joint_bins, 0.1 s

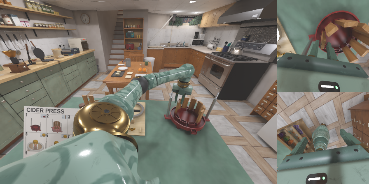R joints 151 93 -119 131 -129 141 -159, 298 -395 270, 0 1 -100, -57 -82 -1, 110. L joints 77 60 -59 67 118 -122 95, 520 513 155, 0 0 -100, 76 -65 0, 26. Torso joints 343. Base. Head 72 31. Camera 92 86 553, 27 81 -51, 95 -31 0

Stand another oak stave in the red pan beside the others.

128 128 128 128 128 128 128 255 141 127 125 125 140 112 138 61 128 128 128 128 128 128
